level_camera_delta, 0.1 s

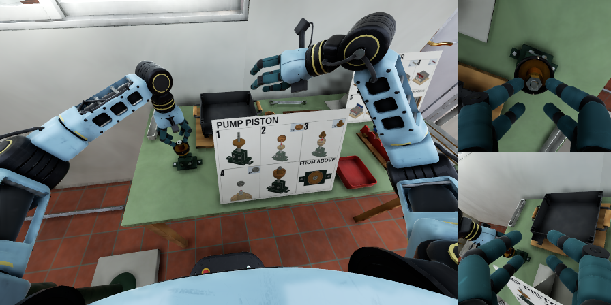R 87 232 420, -63 58 52, 77 44 46, 30, tips 19 -23 131, 19 23 131, -19 23 131, -19 -23 131. L -186 430 387, 0 100 -1, -88 0 -47, 25, tips 18 21 131, 19 -21 131, -19 -20 131, -19 20 131. Base. Camera 1373, 0 80 60, 100 0 0

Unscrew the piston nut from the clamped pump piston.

R500500500500500500501t500500500i500500500m500500500r500500500 L512500502501572500499t500501500i500500500m500500500r500500500 B500500500
